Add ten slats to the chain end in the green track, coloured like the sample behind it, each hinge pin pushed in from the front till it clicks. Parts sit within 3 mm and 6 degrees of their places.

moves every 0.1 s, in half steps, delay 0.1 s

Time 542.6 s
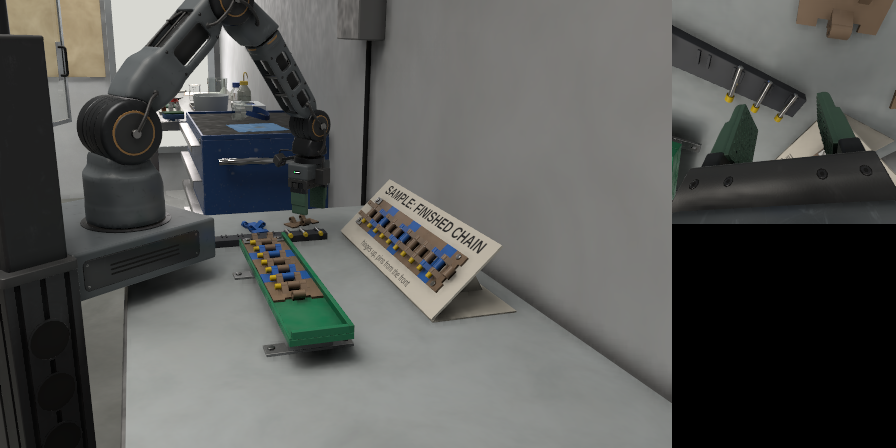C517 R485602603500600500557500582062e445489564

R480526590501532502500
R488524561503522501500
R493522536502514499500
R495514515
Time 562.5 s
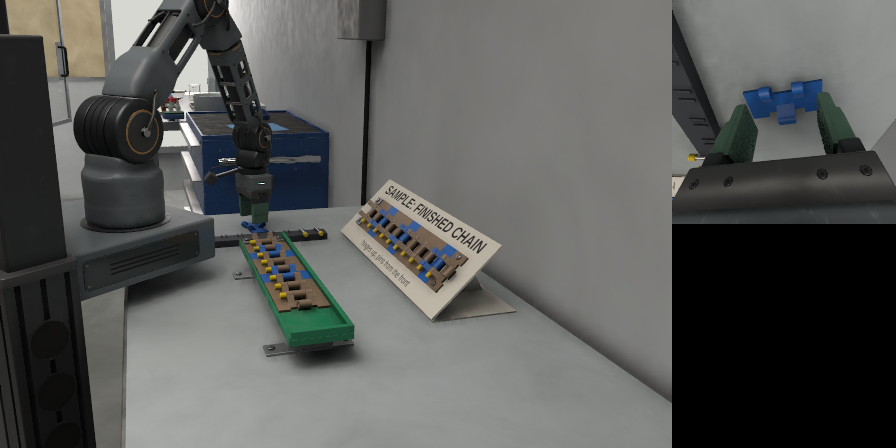C517 R452611611500600501450500587062e431488573

R500520500500500500460
R500510500500500500460
R500502500500500500460
R500500500500500500490
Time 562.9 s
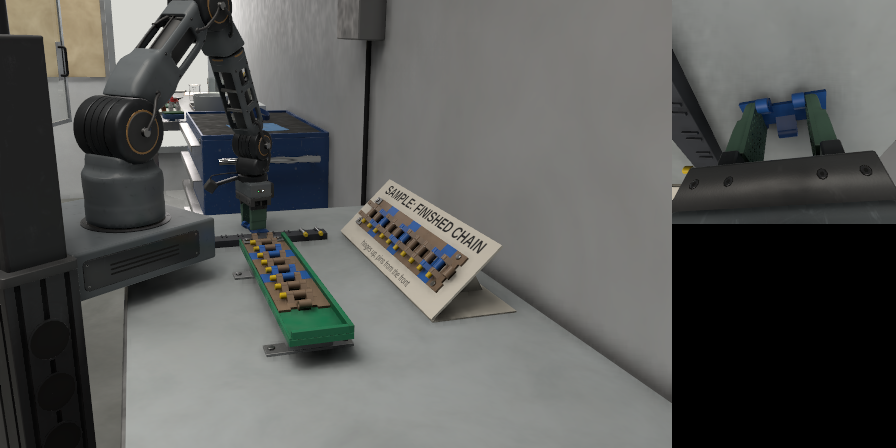C517 R452615611500600501451500587042e432490575

R500498500500500500490
R501480494500502500490
R505458485500506500500
R512440453500516500500
R520434422500526500500
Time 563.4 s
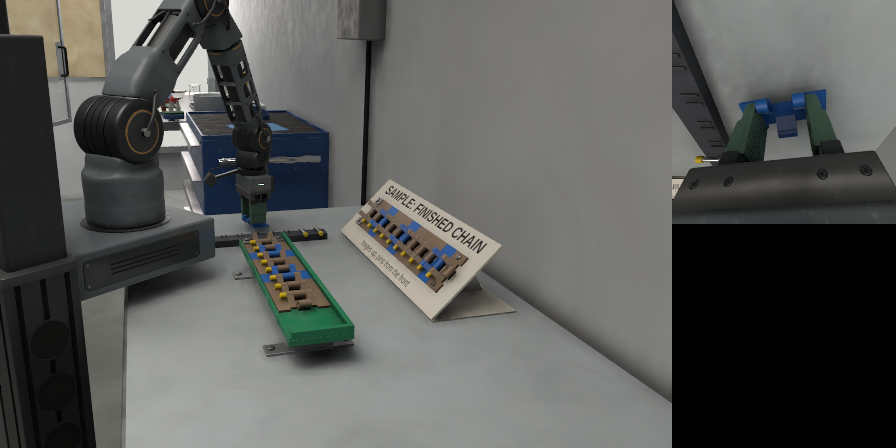C517 R453609609500600501454499589042e431487572

R527442396500534500500
R531456384497540499500
R532468378497542499500
R536474376498544501500
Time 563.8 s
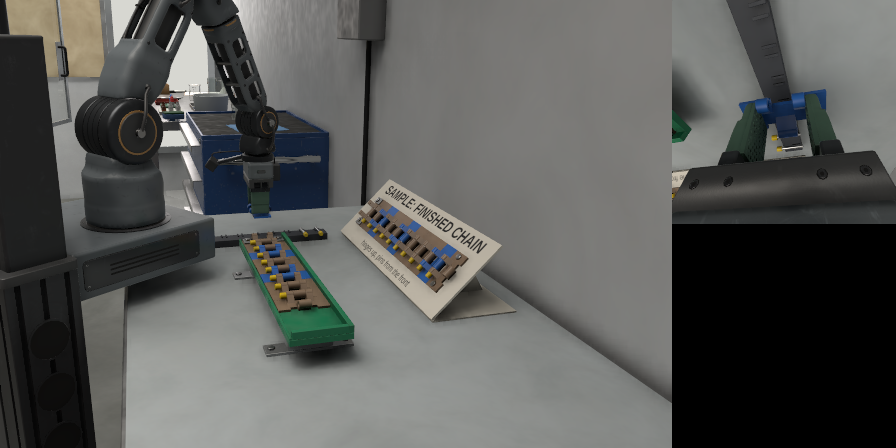C517 R458598586500600501478500598042e430476555

R542478379498544501500
R553484384497544499500
R571488393499542498500
R581490398499540498500
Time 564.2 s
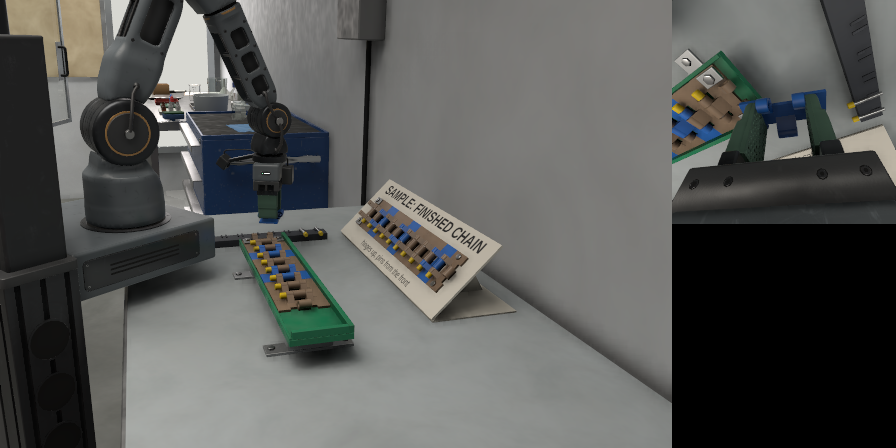C517 R468593561500600501510499599042e430471541

R576492394497538499500
R560496384497538499500
R533496375500538500500
R508496370500538500500
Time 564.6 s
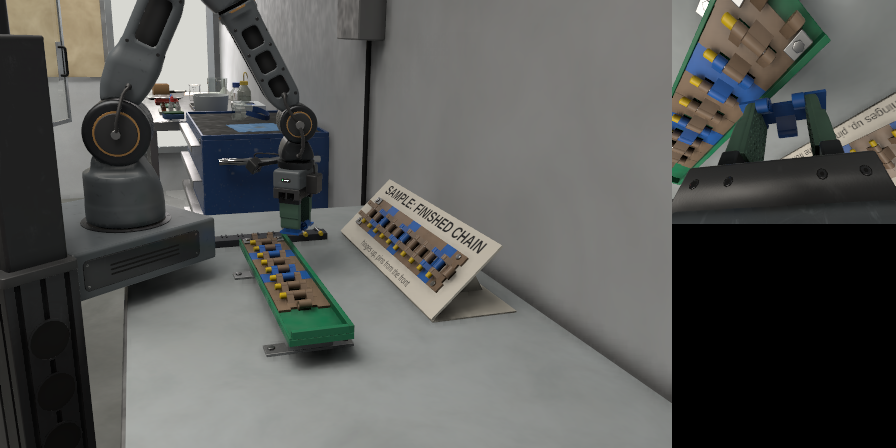C517 R482592539500600501538499593042e435472531

R483498370497538499500
R473502372497542499500
R488502373498544501500
R514504373498544501500
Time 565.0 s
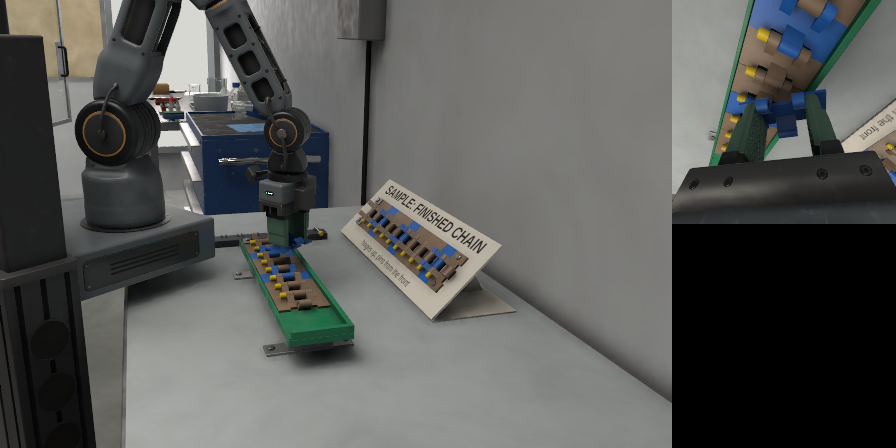C517 R479592512500600501563499578042e433471521

R531506372498544501500
R534508370498544501500
R532510371497542499500
R533512375497542499500
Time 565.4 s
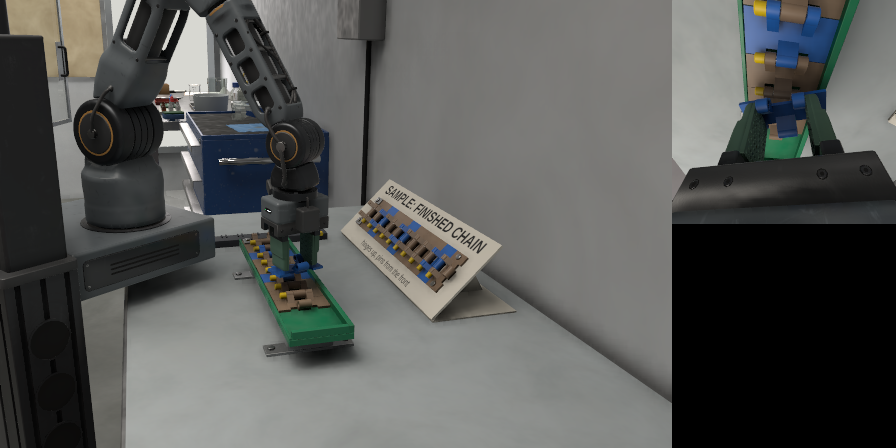C517 R485593485500600501584500554042e438475509

R529516392498538501500
R524518410498530501500
R516522441499520498500
R510522467499512498500
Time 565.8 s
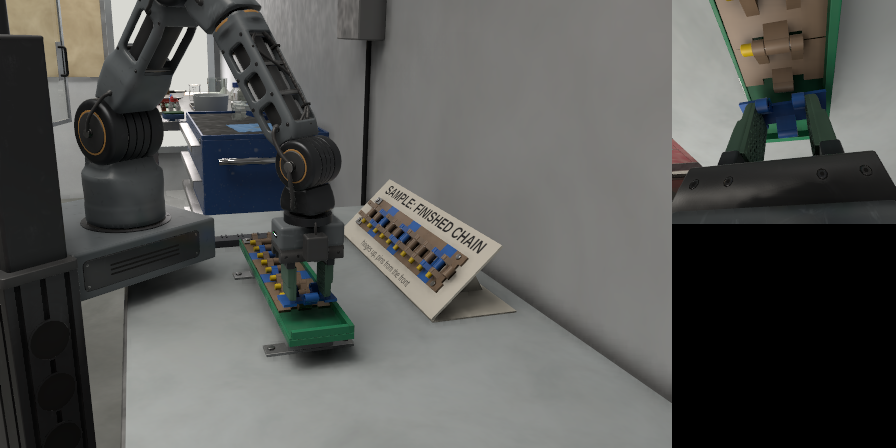C517 R490596464500600500595500531042e444482497

R504514488
hold
hold
R501506502
R501514502
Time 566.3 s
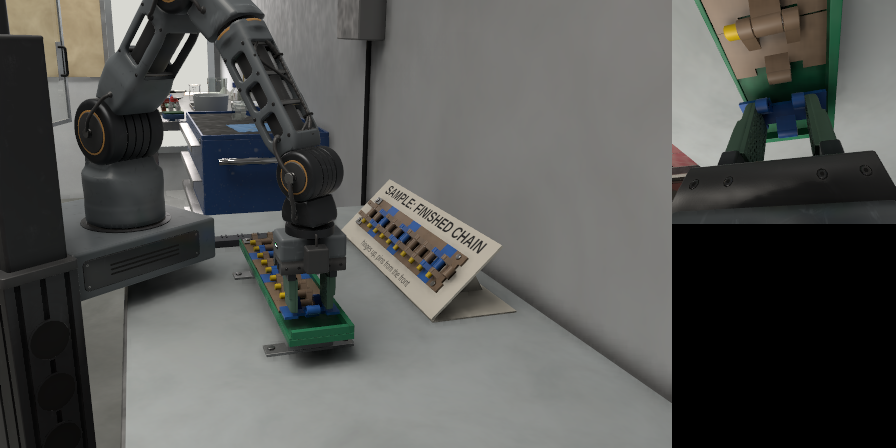C517 R491598461500600500596500528042e446484494

R502514503
R503510505
R501508509
R499508513
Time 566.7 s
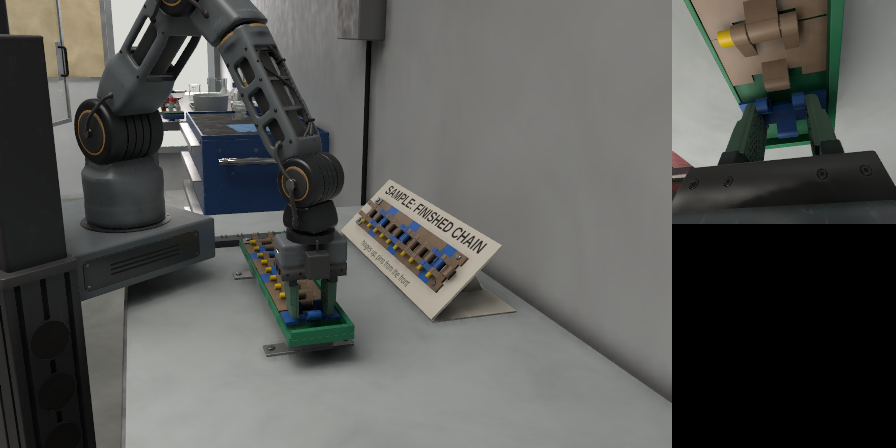C517 R491601462500600500596500528042e448486494

R497506514
R497504514
R496502512
R497500509
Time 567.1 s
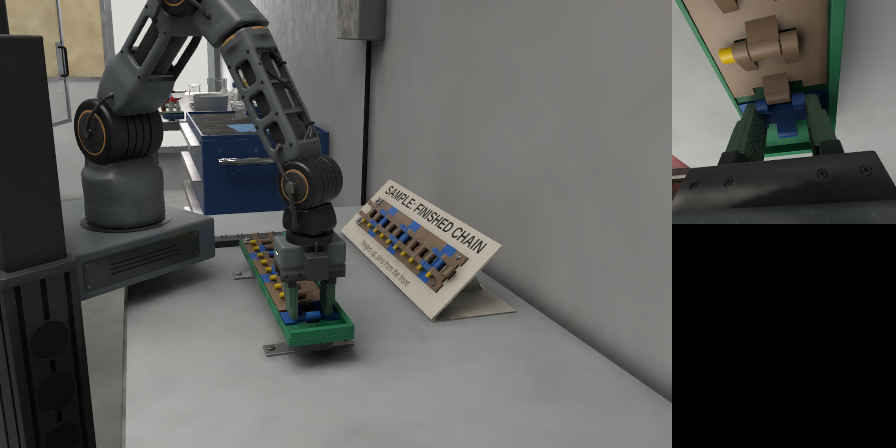C517 R491602465500600500596500528042e448486495

hold
hold
hold
R500502500500500500510
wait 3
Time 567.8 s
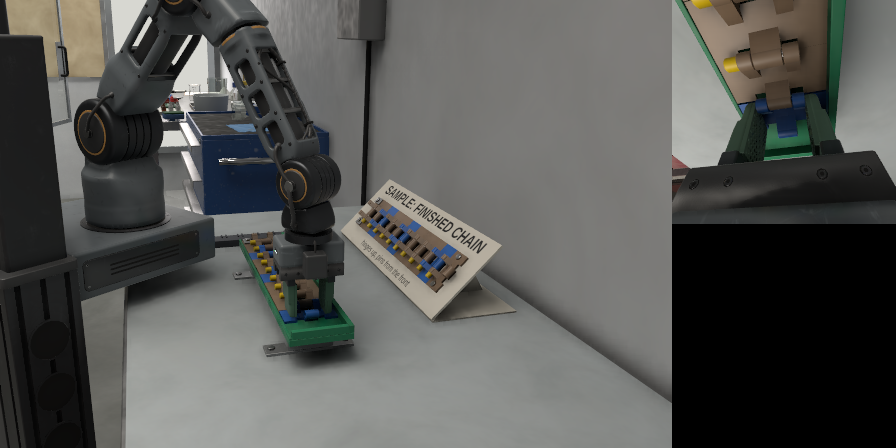C517 R490602466500600500596500528042e448485495

hold
hold
R500488500
R500470500
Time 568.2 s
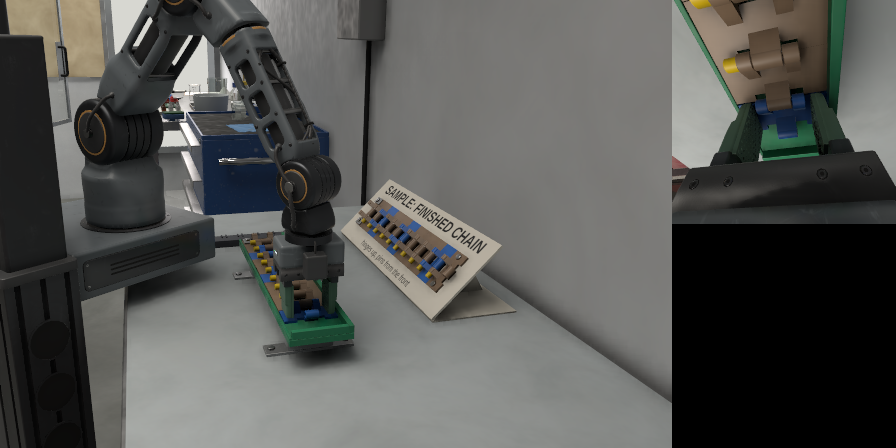C517 R490602466500600500596500528052e448485495

R499460520500486500500
R499466553500460500500
R499476589500432500478
R495484616500412500500
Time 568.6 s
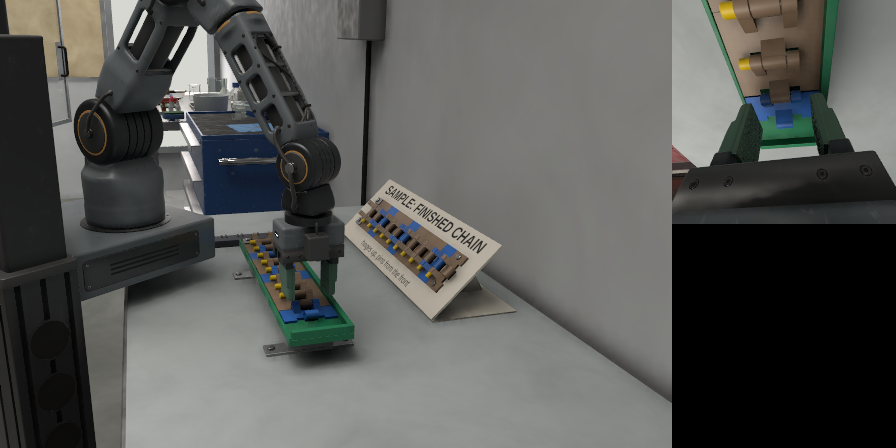C517 R490596471500600500591500540052e444481500

R495488630500400500500
R496492635500396500500
R496496635501396502500
R494498636501396502500
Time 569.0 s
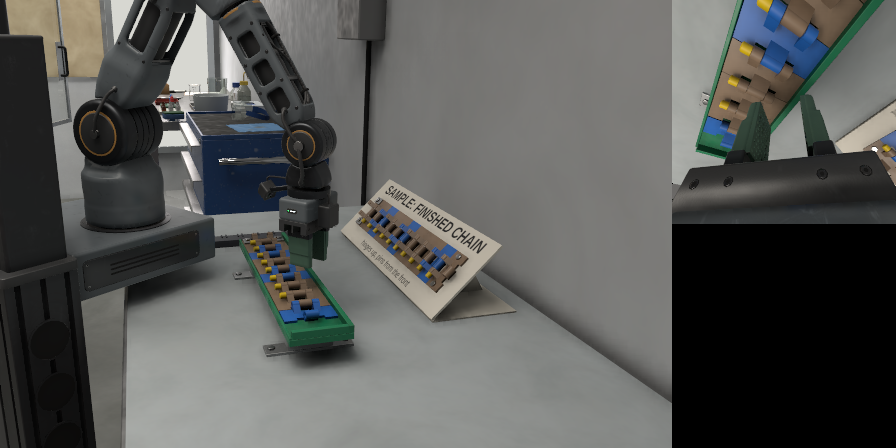C517 R489593497500600499544500590030e441475513

R495500638503396501500
R495502638503396501500
R496504635502398499500
R496508635502398499500
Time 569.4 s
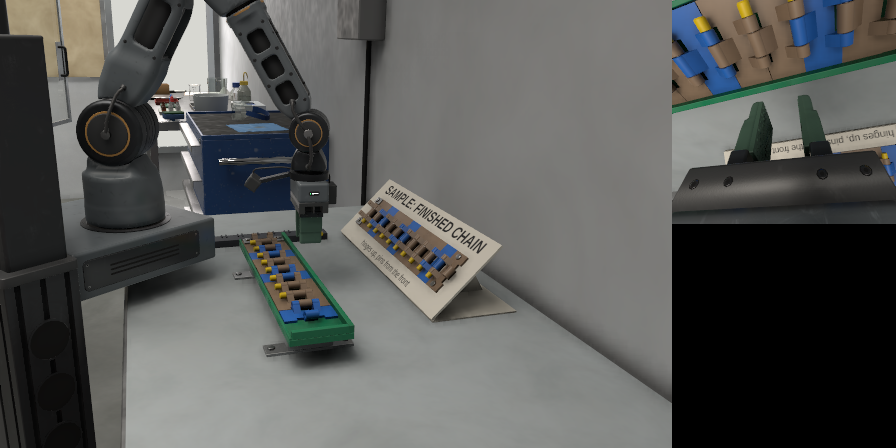C517 R488593526500600500470500595030e440474525

R496512635501396502500
R497514636501396502500
R497518636503398501500
R494524633503400501500
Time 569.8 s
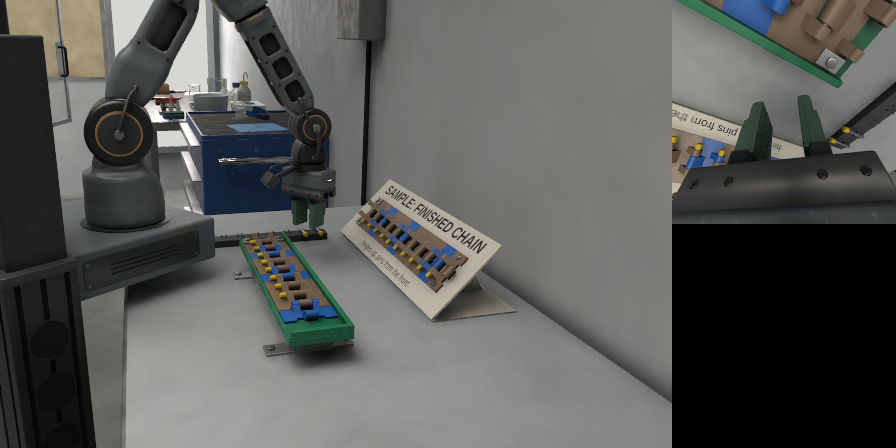C517 R487595554500600499412500548030e441476538

R496532620502408499500
R497540600502424499500
R499542570503446501500
R499540539503470501500
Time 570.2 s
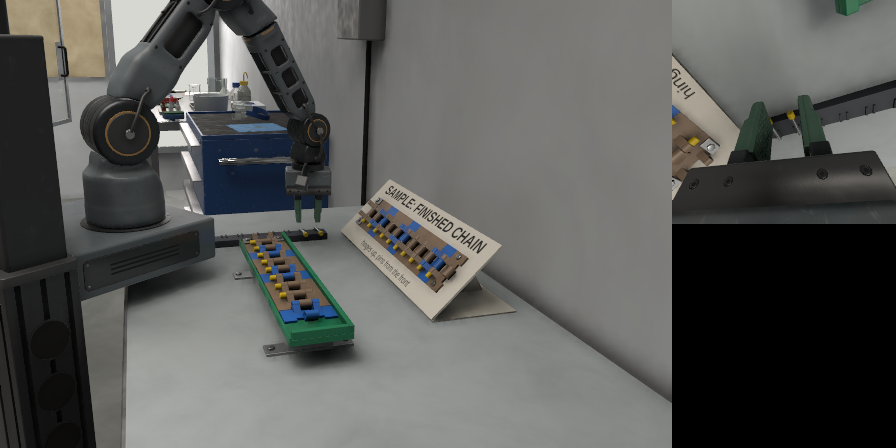C517 R486601579500600499401500484030e445482552

R501528516502488499500
hold
R501502502500500500500
hold
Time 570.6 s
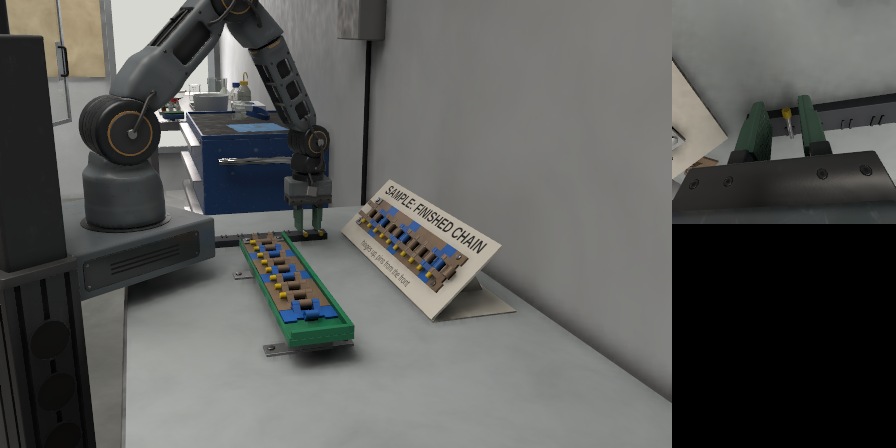C517 R485607584500600500404500471030e448486556

hold
R500518500500500500494
R500534500500500500492
R500530500
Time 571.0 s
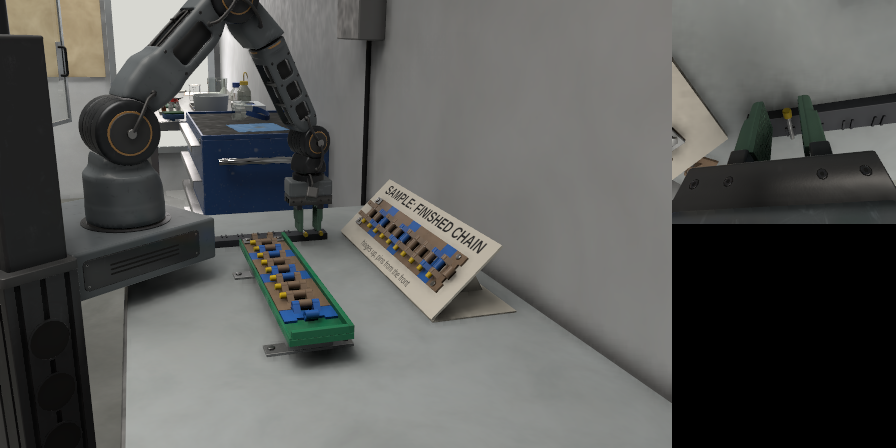C517 R485608584500600500404500471030e449487557

R500516500
hold
hold
R500500500500502500478
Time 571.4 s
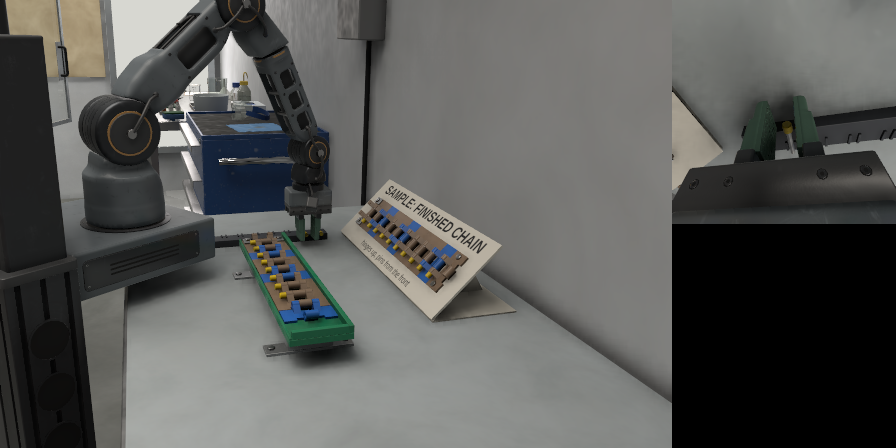C517 R486613584500600500404500471022e451490559

hold
hold
hold
R499498498
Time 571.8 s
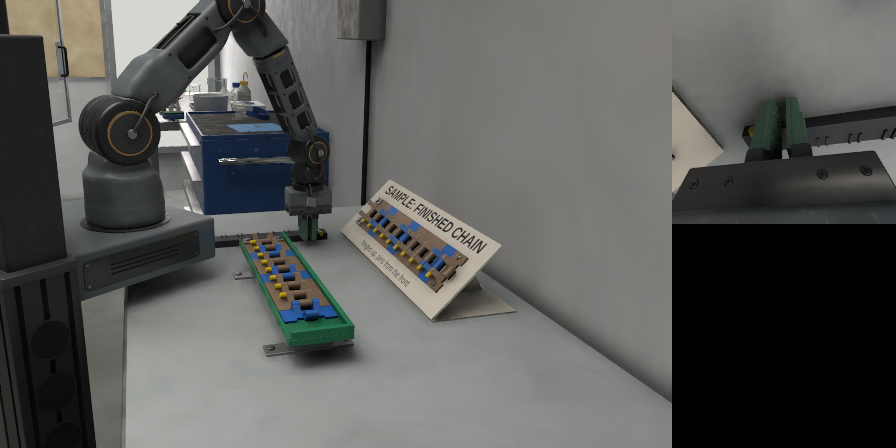C517 R486613584500600500404500471009e451490559

R499490498
R501478497
R497458485500504500500
R492444467500512500500
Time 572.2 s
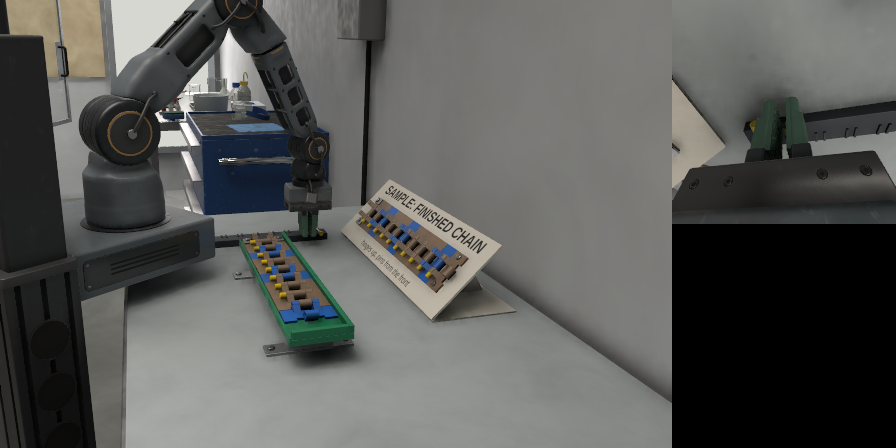C517 R485610583500600500404500472009e450488558

R488444438500524500500
R486452413500532500500
R483464401500536500500
R482474400500536500500
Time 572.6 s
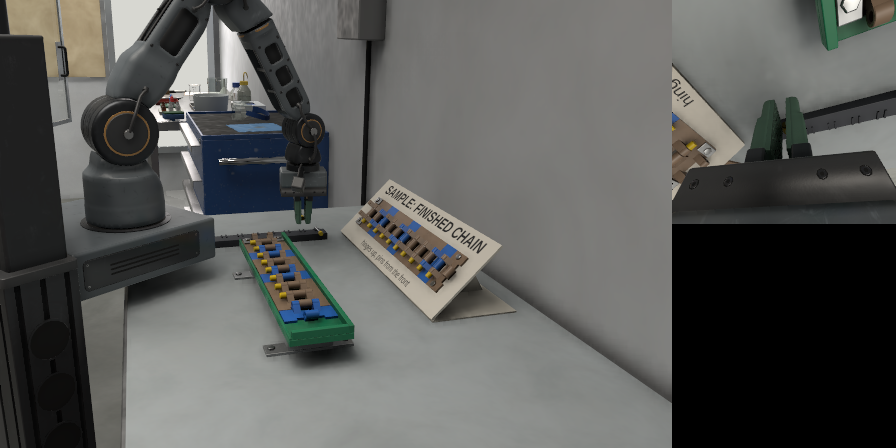C517 R483598569500600501401500490009e443479547

R484482400498538501500
R492486400498538501500
R507490402498538501500
R520492403498538501500
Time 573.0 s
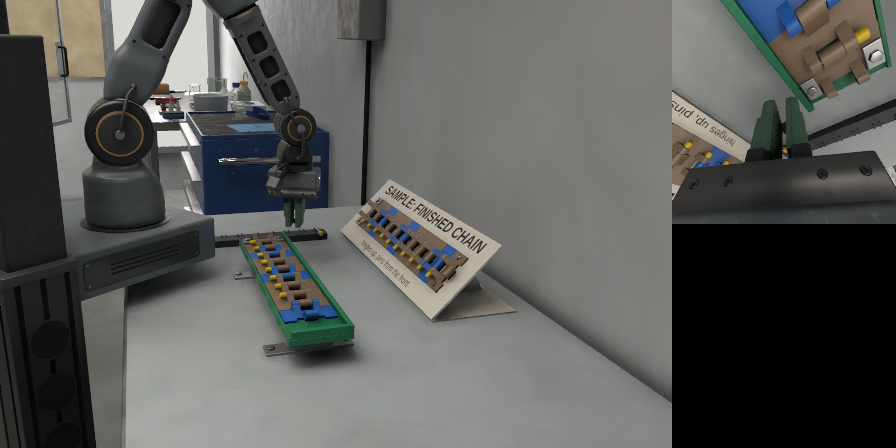C517 R480594548500600501402500517009e437473536

R518496400498538501500
R506496393499536498500
R486498392499536498500
R471500394498536501500
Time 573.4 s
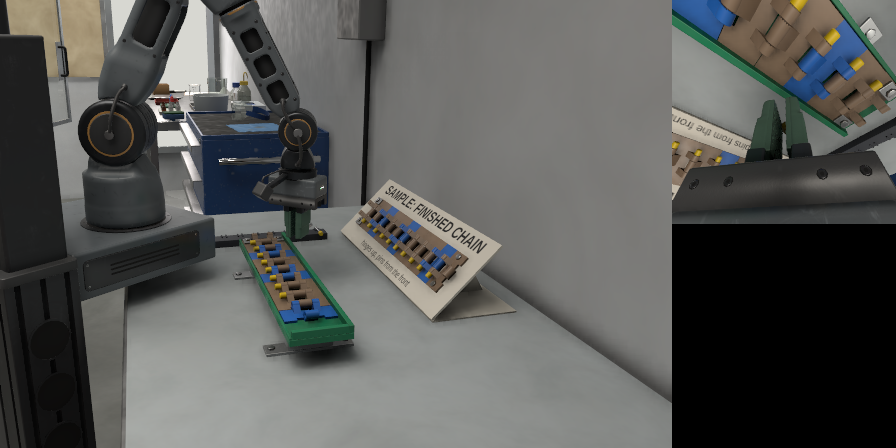C517 R482593527500600501410500543009e437472527

R461502397498536501500
R457504399498536501500
R458506401498538501500
R464506402498538501500
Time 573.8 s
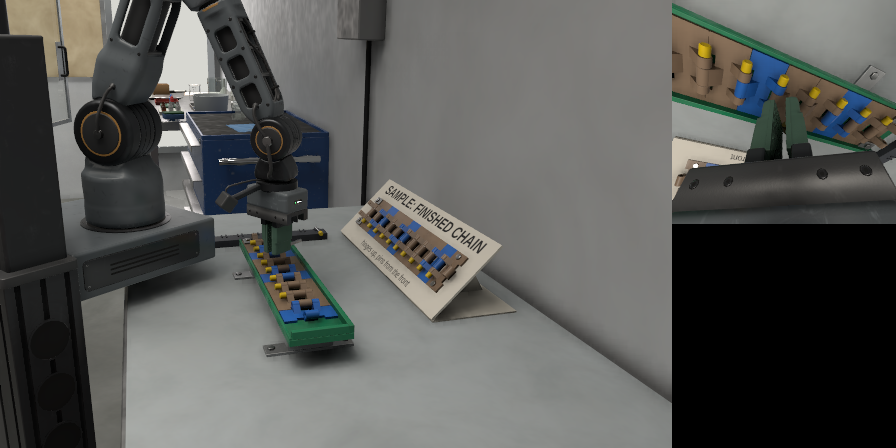C517 R474594505500600501425499566009e433471518

R468508401498536501500
R474510399498536501500
R482514400498538501500
R484516400498538501500
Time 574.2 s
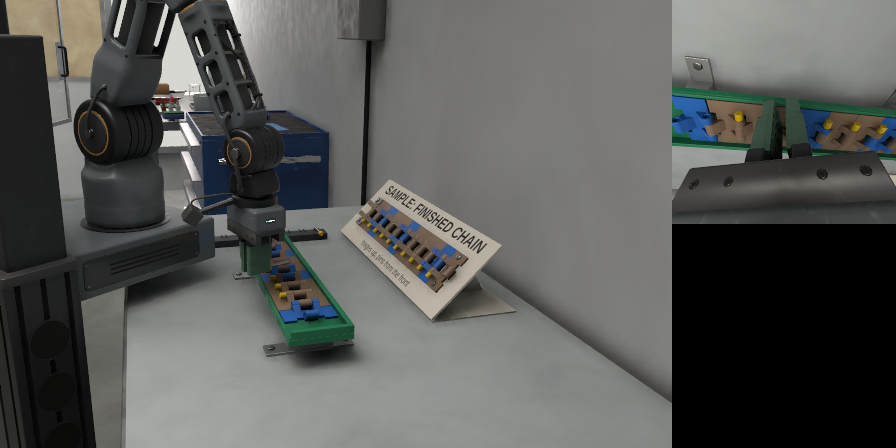C517 R468595485500600501445499584009e432472509

R487520403497536499500
R489522411497532499500
R500524438498524501500
R511524466500514500500
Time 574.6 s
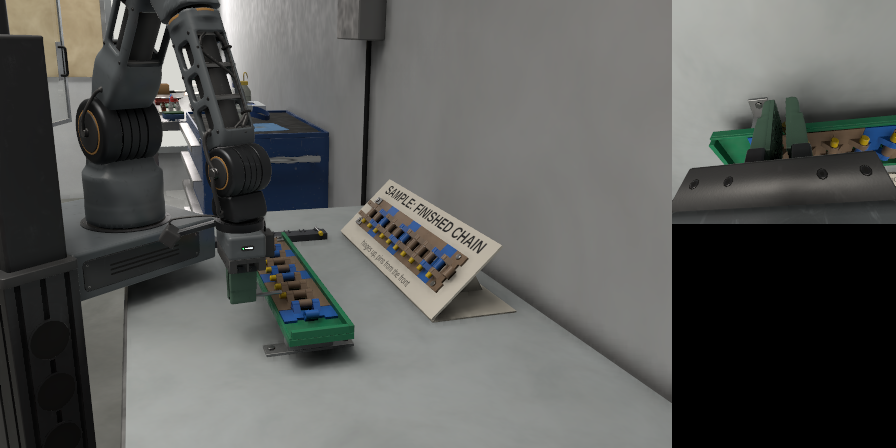C517 R465599466500600500468500595009e434476497

R517516489
R516506499
R514500503
R512500504
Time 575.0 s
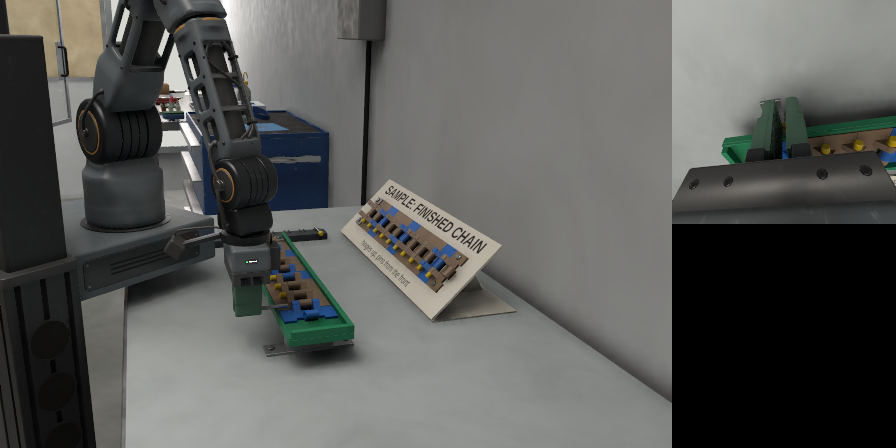C517 R468602463500600500472500596009e437479494

R509500503
R508500502
R506500501
hold
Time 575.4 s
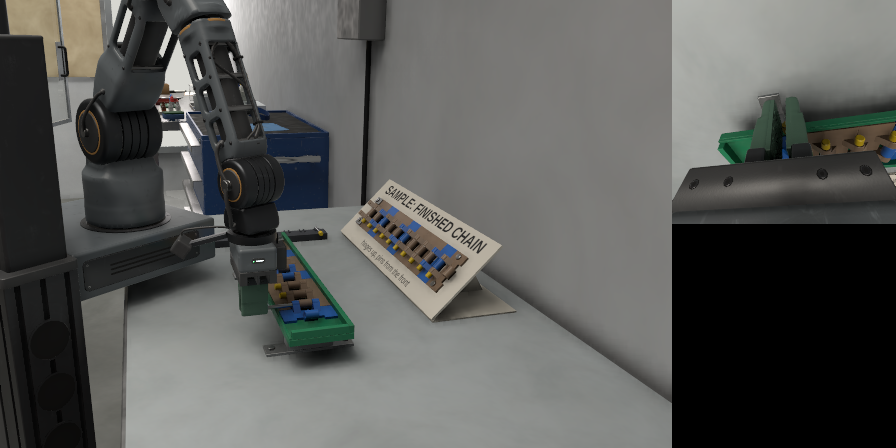C517 R470602464500600500471500596009e438480494

hold
hold
R507500503
R516500506
R524500508
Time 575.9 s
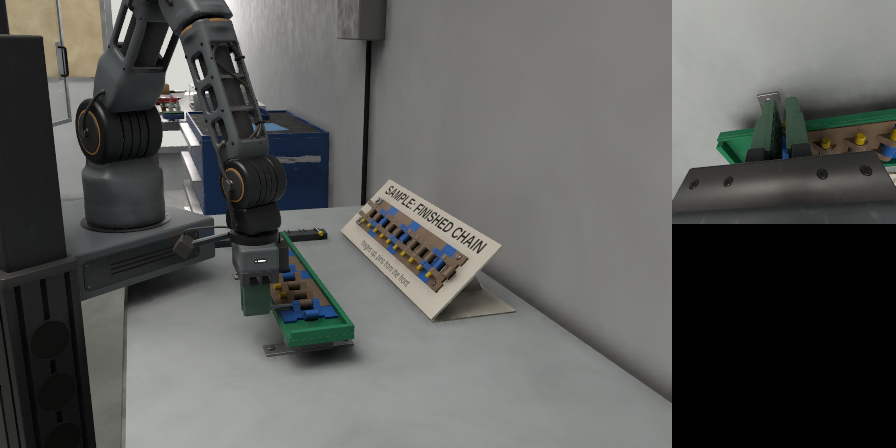C517 R471602464500600500472500596009e438480494

R527500508
R530500509
R533500510
R532500508
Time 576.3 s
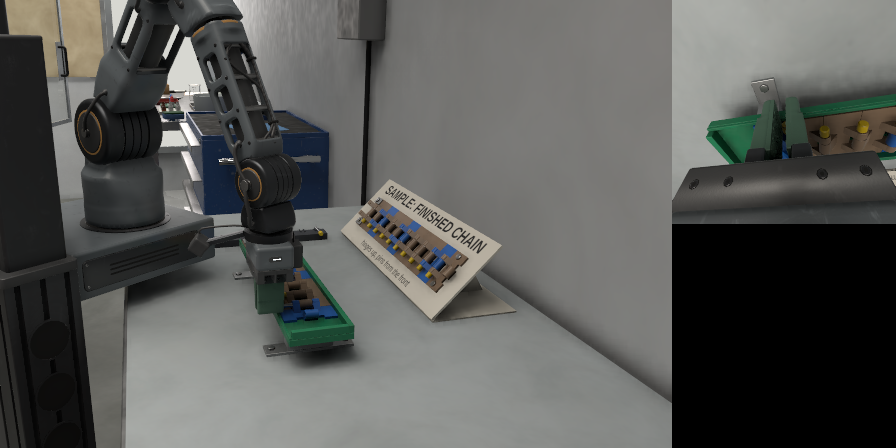C517 R476602466500600500472500596009e441481495

R529500507
R518500505
R514500503
hold
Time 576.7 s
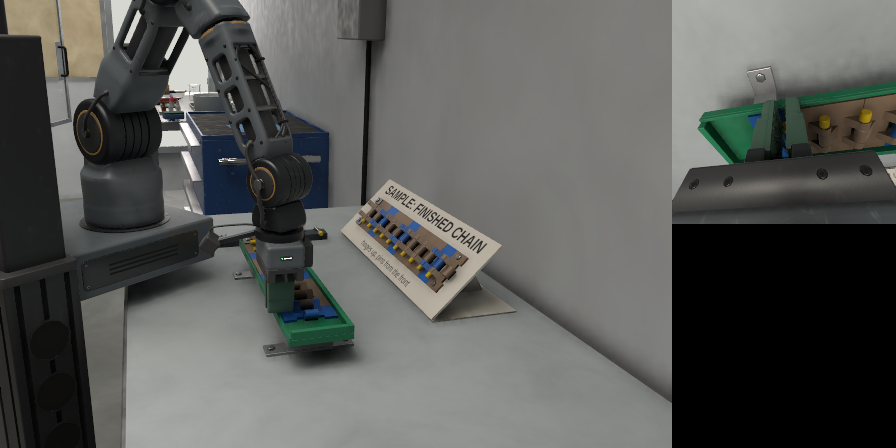C517 R479602467499600500472499596009e443482496

R511500502
R507500500
R502500499499500498510
R502500499499500498509
R502500499
R502500499
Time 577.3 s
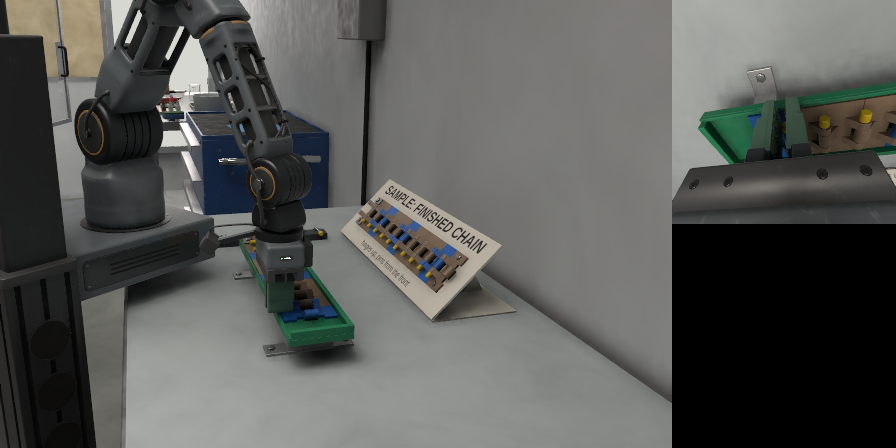C517 R479602467499600500472500596009e443482496

hold
hold
R500498500500500500515
R500488500
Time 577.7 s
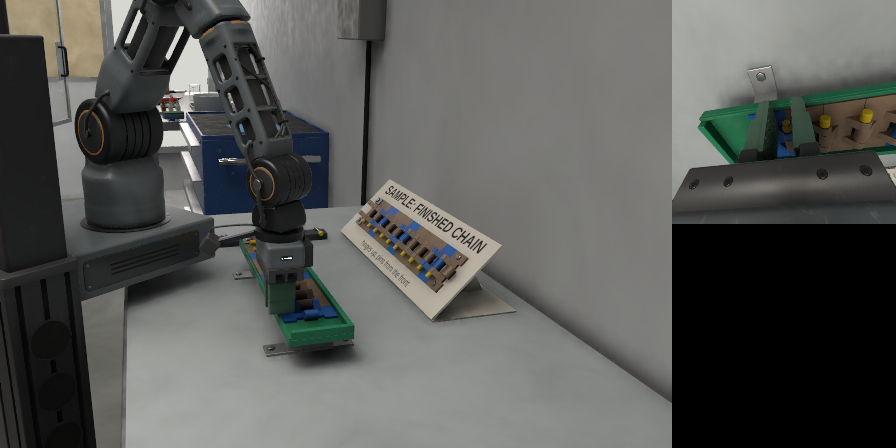C517 R479602467500600500472500596018e443482496

R498480501
R498484501
hold
hold
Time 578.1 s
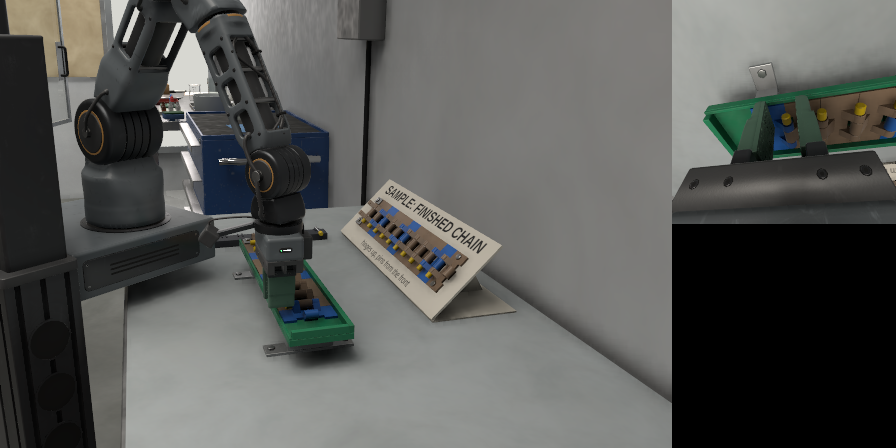C517 R479599467500600500472500596030e441480497

hold
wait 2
R501480509500502500530
R507458524500504500500
R516448564500508500500
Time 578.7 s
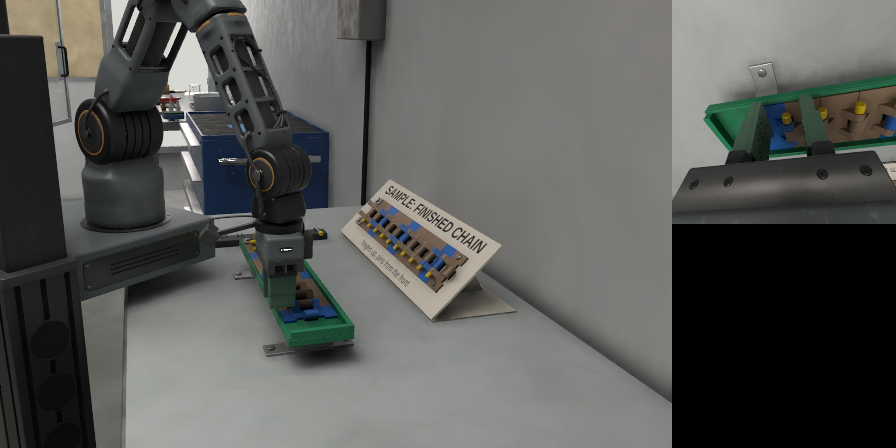C517 R479598467500600500472500596033e440479498

R526450598500514500500
R532458621500516500500
R533466629502518499500
R534474631502518499500
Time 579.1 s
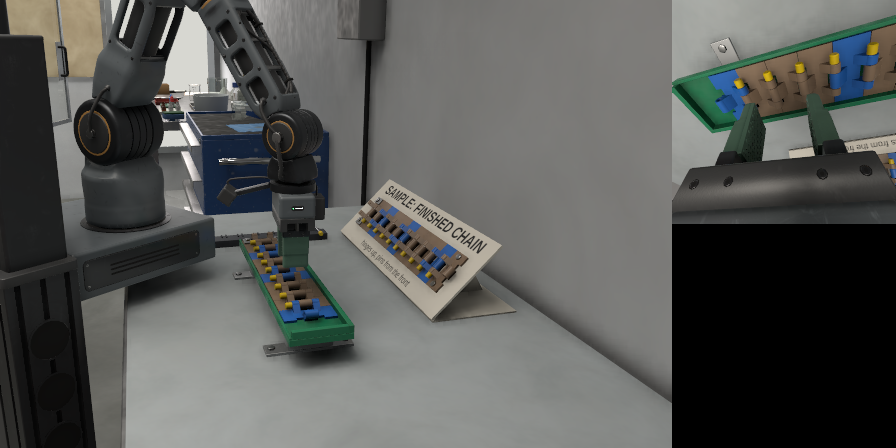C517 R484587485500600499481501598050e435473510

R535478633501518502500
R533482634501518502500
R536486634502518499500
R536490634502518499500
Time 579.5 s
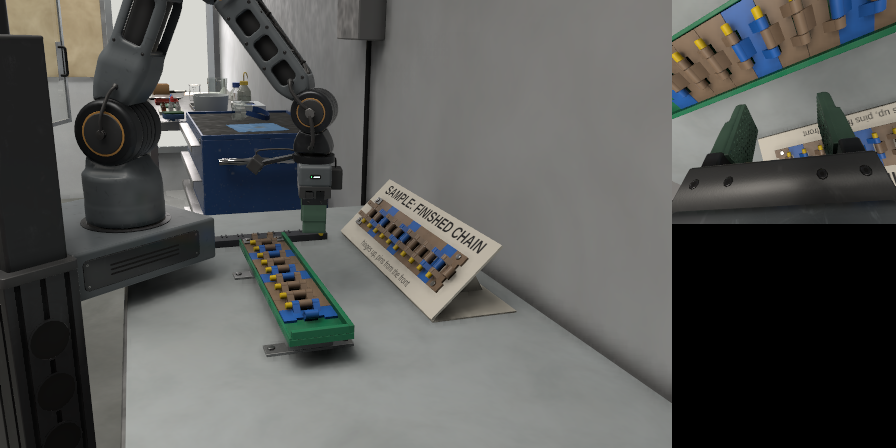C517 R491582513500600499494501600063e434471521

R534492636503518501500
R534494636503518501500
R536494634502518499500
R536498634500518500500
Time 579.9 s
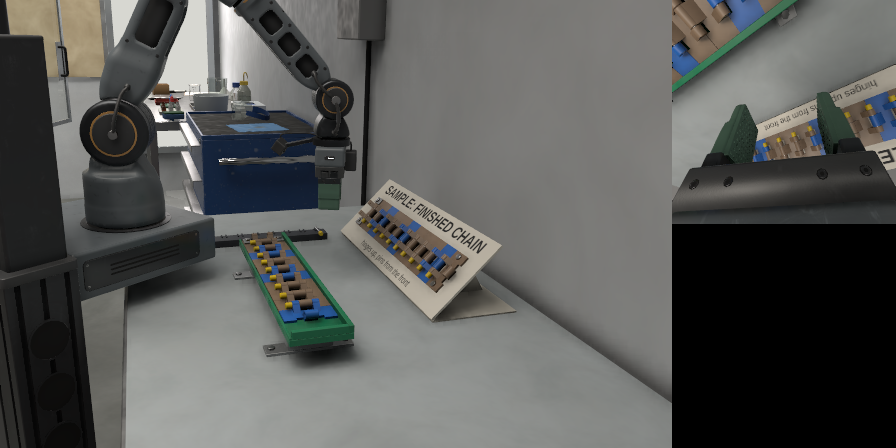C517 R498580541500600500507500600063e438473531

R534500636500518500500
R534502636502520499500
R536504634502520499500
R536508634502518499500
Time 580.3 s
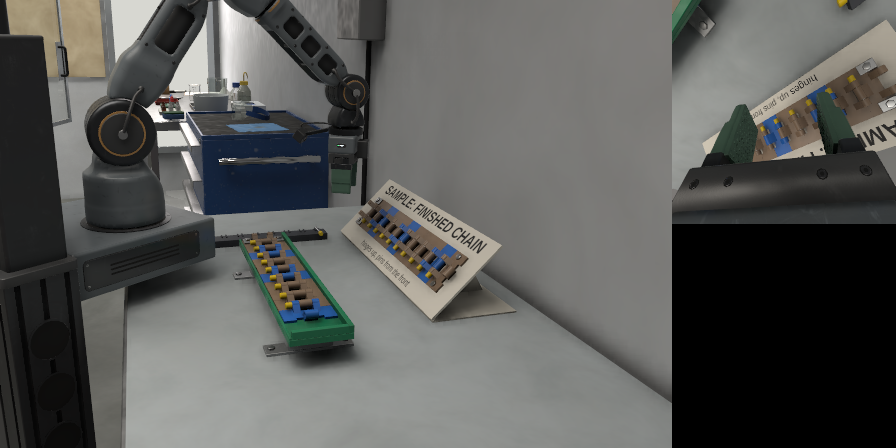C517 R506580570500600499521501598063e444478542

R536512634502518499500
R534516636502518499500
R536520634503518501500
R535526633501518502500
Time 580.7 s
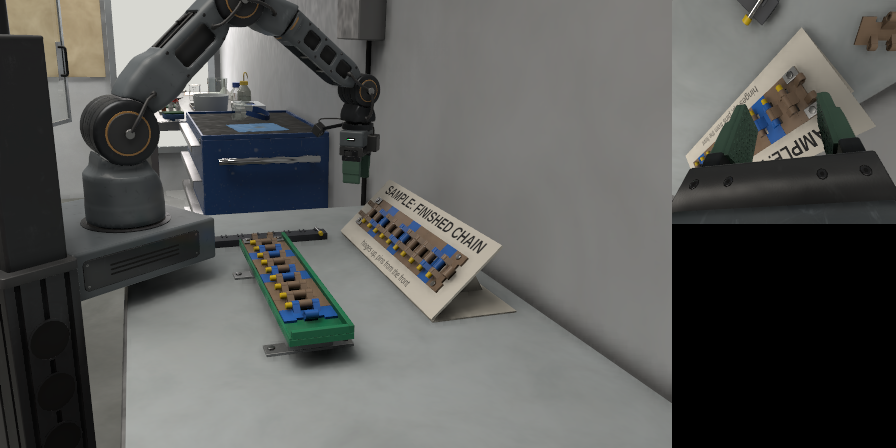C517 R513582598500600499534500594063e452490557

R533534627500518500500
R529548610502516499500
R526560593502512499500
R517572566502508499500
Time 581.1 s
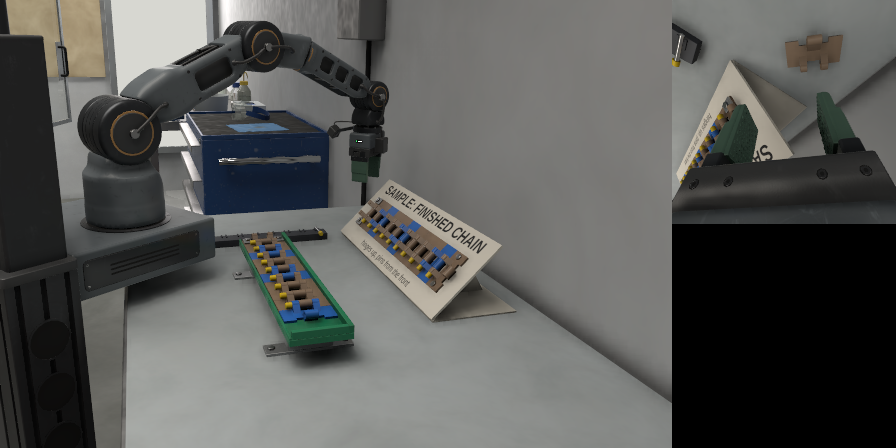C517 R520588624500600499545501589063e459512572

R509586532
R503582508502502499500
R502564499
R502538499
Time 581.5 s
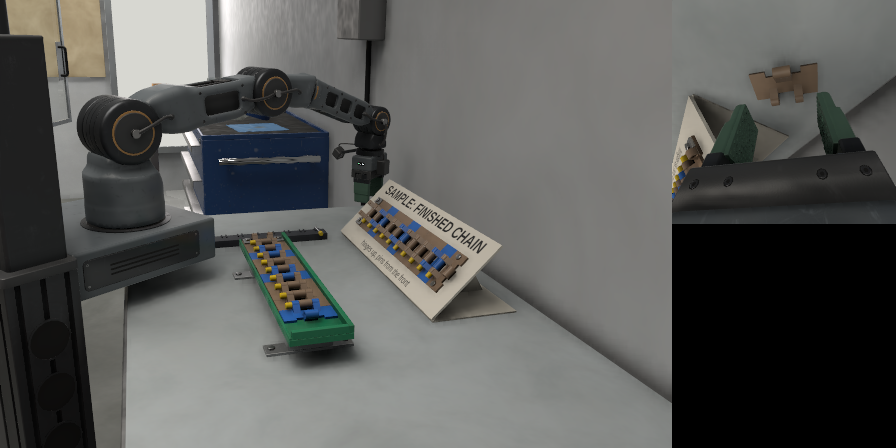C517 R522604633500600500549500587063e462532577

hold
hold
R500500500
hold
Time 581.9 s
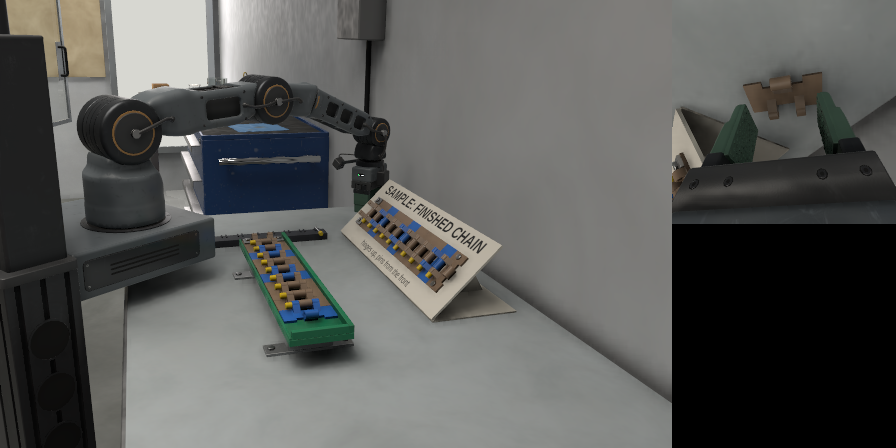C517 R522609633500600500549500587063e462535578

hold
R501516502500500500494
R499528503500502500490
R498530501
R500518500500500500460
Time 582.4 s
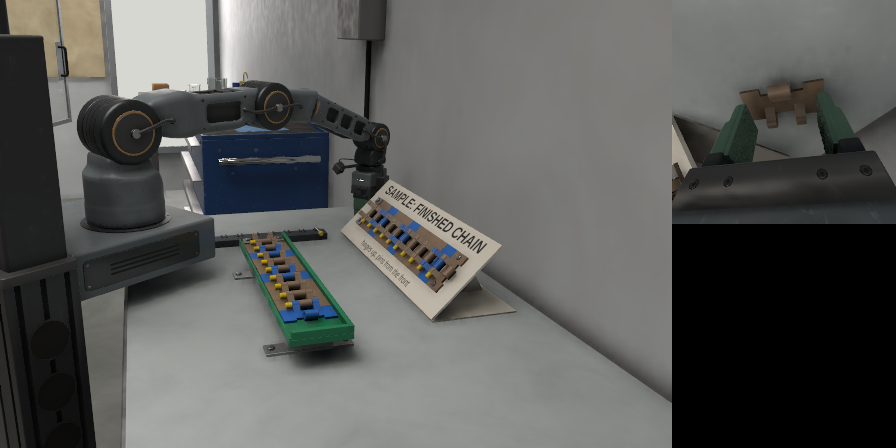C517 R522613633500600500550500587063e463538578

R500510500500500500460
R500504500500500500460
R500500500500500500460
R500498500500500500490
